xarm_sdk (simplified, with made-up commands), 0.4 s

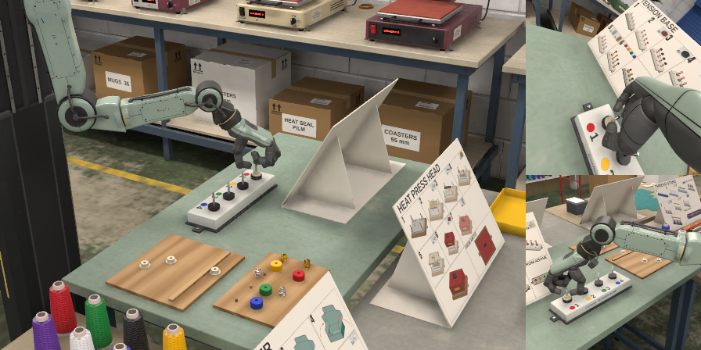R 455 340 64, 0 0 -100, 77 64 0, 14, tips 22 33 129, 23 80 130, 8 53 91, -13 48 79. Base. Camera 1587 -1248 988, -52 74 -43, 82 57 -2
arm.set_servo_cartesian([454.5, 339.6, 64.4, -179.9, 0.1, 129.7])
arm.set_gripper_position(105)
arm.move_thumb(22.2, 32.9, 128.5)
arm.move_index(23.4, 79.8, 130.2)
arm.move_middle(8.0, 52.7, 90.6)
arm.move_ring(-13.3, 48.0, 79.5)
base.move(0.0, 0.0, 0.0)

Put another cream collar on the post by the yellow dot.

arm.set_servo_cartesian([456.6, 291.6, 105.4, -180.0, -0.1, 127.8])
arm.move_thumb(22.3, 32.8, 128.5)
arm.move_index(23.3, 79.8, 130.1)
arm.move_middle(8.0, 52.5, 90.4)
arm.move_ring(-13.3, 48.4, 79.2)
base.move(0.1, 0.0, 0.0)
